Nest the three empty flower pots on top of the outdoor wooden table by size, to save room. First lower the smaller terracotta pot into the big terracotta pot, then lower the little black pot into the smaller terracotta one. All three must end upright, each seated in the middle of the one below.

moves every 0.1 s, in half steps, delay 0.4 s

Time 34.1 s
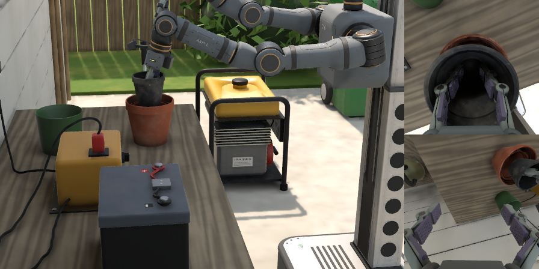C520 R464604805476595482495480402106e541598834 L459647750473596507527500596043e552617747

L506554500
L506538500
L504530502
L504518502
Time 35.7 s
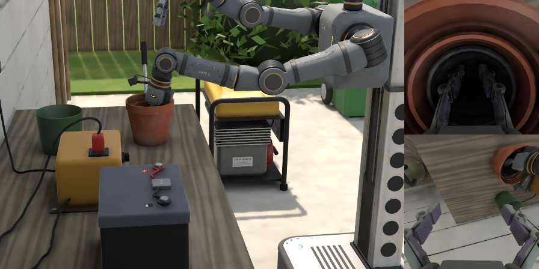C520 R464604805476595482495480402106e541598834 L459673750474596508527500596034e555631748

L507368499502500506500
L511364501504500510540
L520366501503500513540
L527376500505498514540
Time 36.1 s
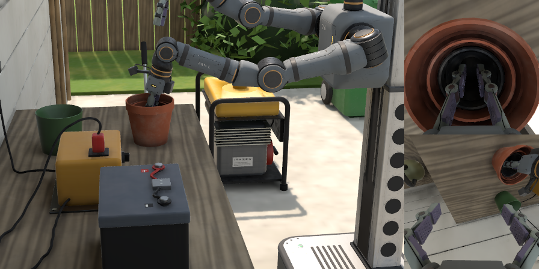C520 R464604805476595482495480402106e541598834 L459662750472596507527500596014e554629748

L527402500503498513540
L520430501502500509540
L511462501501500504540
L506482500501500501540
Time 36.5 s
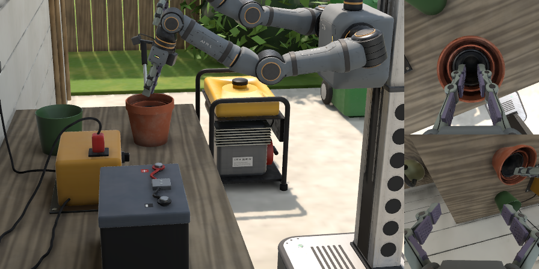C520 R464604805476595482495480402106e541598834 L461639750466594509527500596028e553623747

L503496500500500500530
L503498500
hold
hold
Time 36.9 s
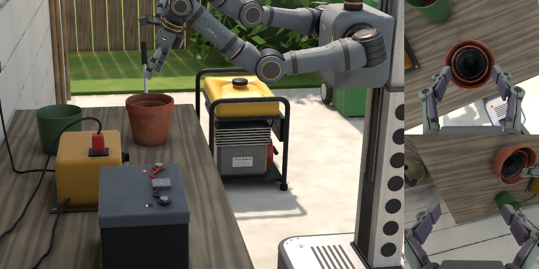C520 R464604805476595482495480402106e541598834 L464627750461591511526500597083e553622747

hold
L503500500
L501500499
hold
L501500499
hold
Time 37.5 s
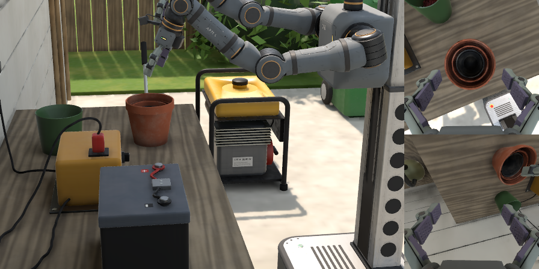C520 R464604805476595482495480402106e541598834 L464627750461591511526500596106e553622747

hold
hold
hold
hold
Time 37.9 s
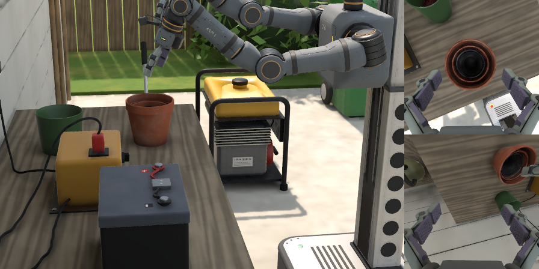C520 R464604805476595482495480402106e541598834 L463627750461591511526500596106e552622746

hold
hold
hold
hold
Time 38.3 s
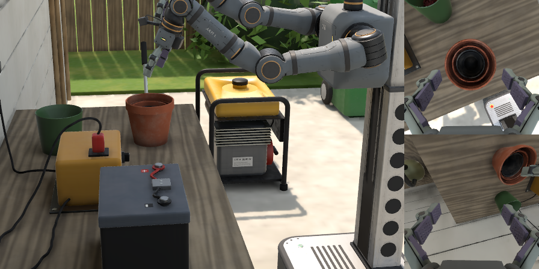C520 R464604805476595482495480402106e541598834 L463627750461591511526500596106e553622746

hold
hold
hold
hold
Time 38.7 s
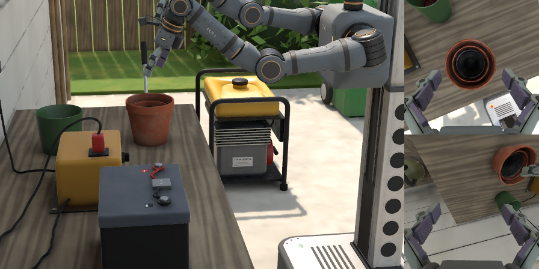C520 R464604805476595482495480402106e541598834 L463627750461591511526500596106e553622746

done
